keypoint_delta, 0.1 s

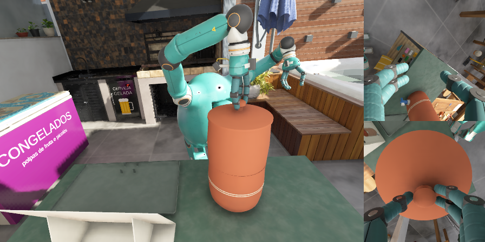R 169 215 545, 6 100 -2, 53 -2 85, 34, tips 0 -27 146, 12 24 146, -12 24 147. L 592 304 962, 8 88 -47, 52 -44 -73, 53, tips 0 36 146, 12 -35 147, -12 -34 146. Base. Camera 639, -4 44 90, 100 8 0

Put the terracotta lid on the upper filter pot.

R499485502492500487508500513t500490500i500510500m500510500 L500499500502499497497503504t500499500i500500500m500500500 B500500500
